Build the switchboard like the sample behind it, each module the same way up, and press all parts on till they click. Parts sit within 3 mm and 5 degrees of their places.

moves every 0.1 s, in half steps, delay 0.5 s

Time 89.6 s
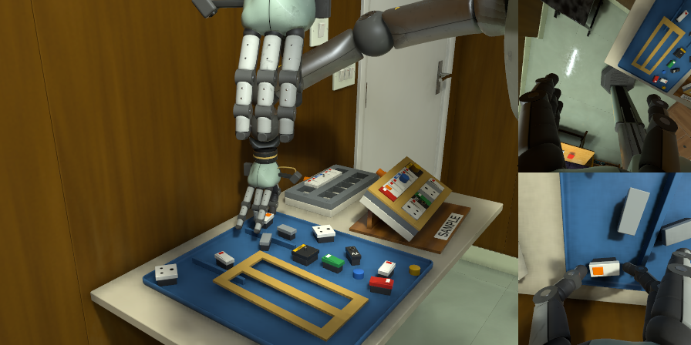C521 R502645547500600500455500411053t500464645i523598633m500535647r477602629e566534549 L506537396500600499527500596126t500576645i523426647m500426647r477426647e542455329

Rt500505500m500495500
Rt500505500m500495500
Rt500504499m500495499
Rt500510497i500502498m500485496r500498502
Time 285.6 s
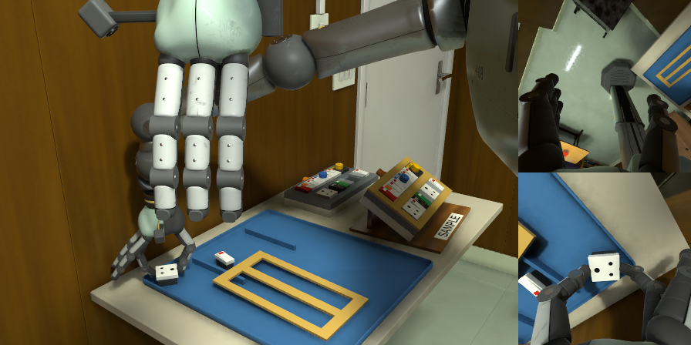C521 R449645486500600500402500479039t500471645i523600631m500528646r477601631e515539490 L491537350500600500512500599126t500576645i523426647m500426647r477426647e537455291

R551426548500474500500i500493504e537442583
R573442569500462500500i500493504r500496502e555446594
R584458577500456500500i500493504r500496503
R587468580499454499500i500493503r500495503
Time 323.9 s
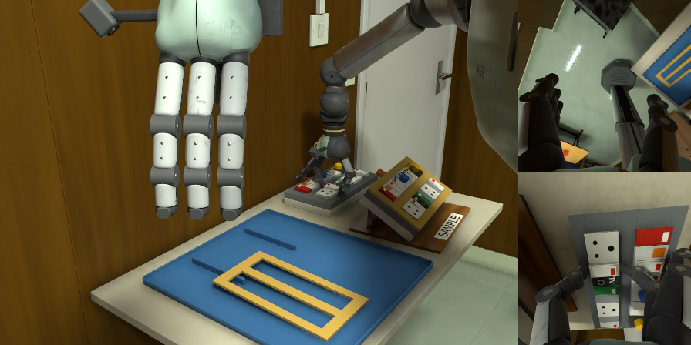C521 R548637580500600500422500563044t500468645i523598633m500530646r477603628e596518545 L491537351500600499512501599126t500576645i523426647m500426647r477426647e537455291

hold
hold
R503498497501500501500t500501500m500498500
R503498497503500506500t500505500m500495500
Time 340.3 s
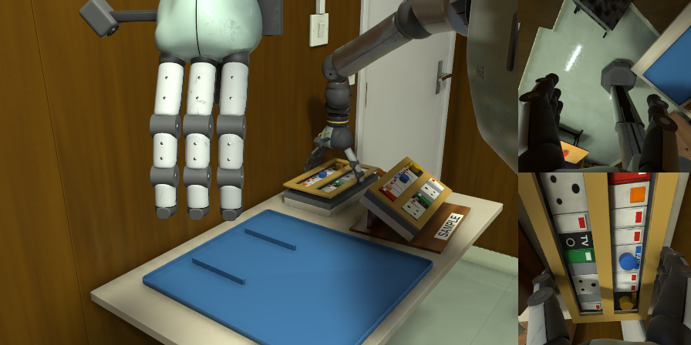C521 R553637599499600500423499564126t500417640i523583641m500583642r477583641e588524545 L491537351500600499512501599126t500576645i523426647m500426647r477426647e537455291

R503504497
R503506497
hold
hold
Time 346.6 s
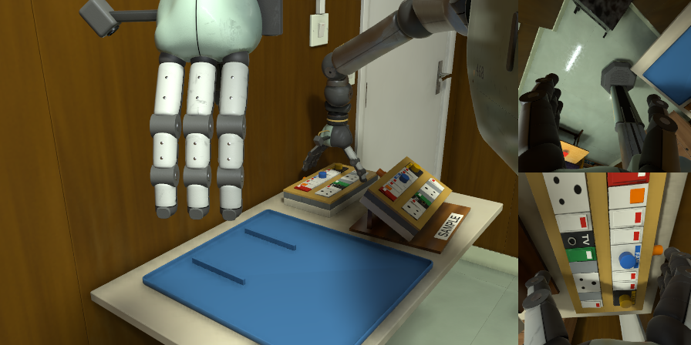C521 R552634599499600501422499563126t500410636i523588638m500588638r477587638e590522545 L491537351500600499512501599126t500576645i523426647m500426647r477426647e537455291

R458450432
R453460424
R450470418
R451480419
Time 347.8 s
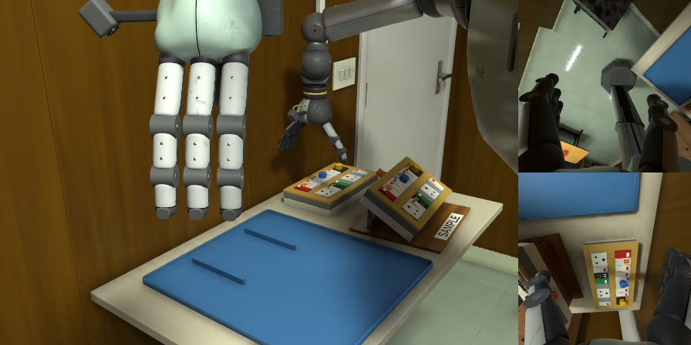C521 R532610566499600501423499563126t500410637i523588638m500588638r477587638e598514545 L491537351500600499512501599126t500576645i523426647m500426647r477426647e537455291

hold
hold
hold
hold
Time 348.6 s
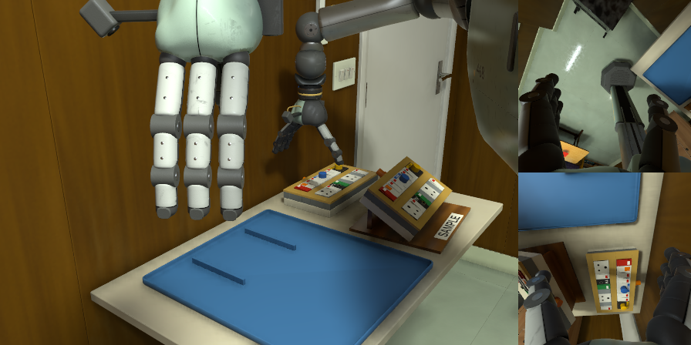C521 R530610562499600500422499563126t500410637i523588638m500588638r477587638e597514545 L491537351500600499512501599126t500576645i523426647m500426647r477426647e537455291

hold
hold
hold
hold
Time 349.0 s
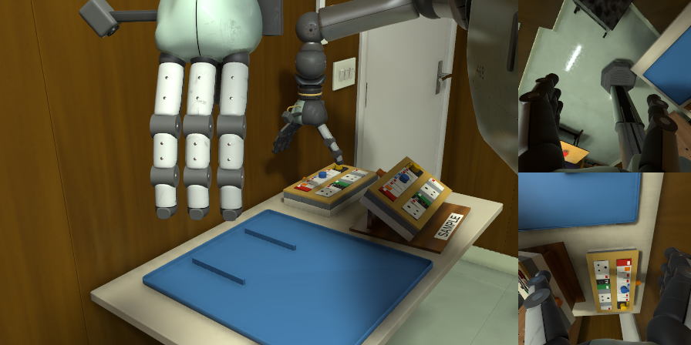C521 R530610562499600500422499563126t500410637i523588638m500588638r477587638e597514545 L491537351500600499512501599126t500576645i523426647m500426647r477426647e537455291

done
